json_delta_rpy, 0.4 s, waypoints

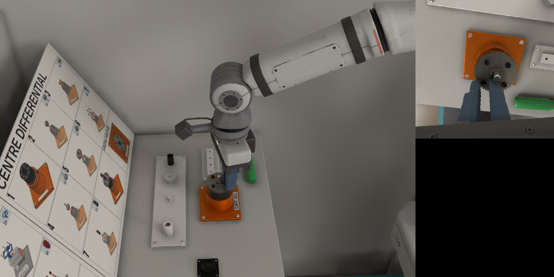R 562 -24 79, 0 0 -100, 25 -97 0, 10. Base. Camera 595 675 794, 1 -76 -65, -100 0 -2

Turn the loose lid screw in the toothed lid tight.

{"arm": {"position": {"x": 0.2, "y": 0.1, "z": -0.1}, "rotation": {"roll": 0.0, "pitch": 0.0, "yaw": -1.5}, "grip": 0.00}, "base": {"forward": -0.3, "left": 0.0, "turn_left": 0.0}}
